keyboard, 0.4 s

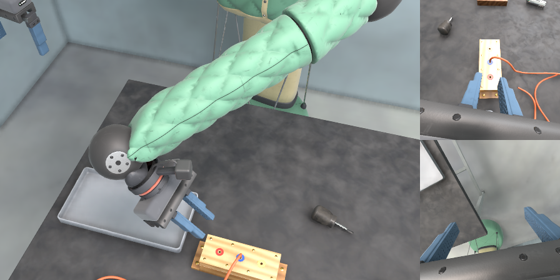R -403 552 705, 0 100 0, -89 0 46, 110. L -20 682 345, 63 74 -23, -45 12 -88, 28. Camera 824, -1 79 62, 100 1 0

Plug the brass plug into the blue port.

esc
